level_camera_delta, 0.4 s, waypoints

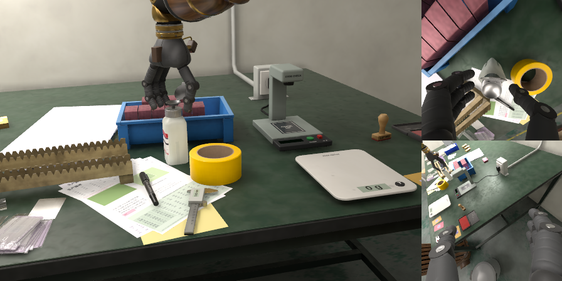R 791 60 1287, -75 65 10, 28 17 95, 126, tips 0 -75 145, 23 74 147, 0 74 147, -23 74 147. L -94 254 965, -1 100 1, 81 1 -58, 63, tips 0 41 145, 23 -39 147, 0 -39 146, -23 -39 147. Camera 397, -1 34 94, 100 3 0

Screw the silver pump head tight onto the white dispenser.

R500500500 L500505501500500500499t500499500i500500500m500500500r500501500
